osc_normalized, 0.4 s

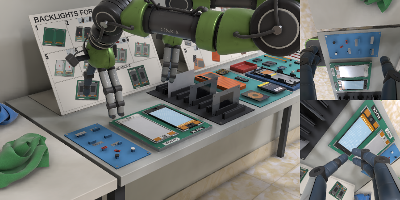R 477 48 918, -8 20 -98, -74 64 20, 8, tips 0 -13 145, 12 12 147, -12 12 147. L 431 319 934, -1 0 -100, 99 -15 -1, 126, tips 0 75 145, 12 -74 147, -12 -74 147. Base. Camera -379 924 1366, 67 -63 -39, -68 -73 3

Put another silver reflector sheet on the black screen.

[0.179, -0.335, -0.043, -0.089, -0.090, 0.416, 0.85, 0.000, 0.000, 0.000, 0.000, 0.000, 0.000, 0.000, 0.000, 0.000, 0.000, 0.000, 0.000, 0.000, 0.000, 0.000, -1.00, 0.000, 0.000, 0.000, 0.000, 0.000, 0.000, 0.000, 0.000, 0.000, 0.000, 0.000, 0.000]
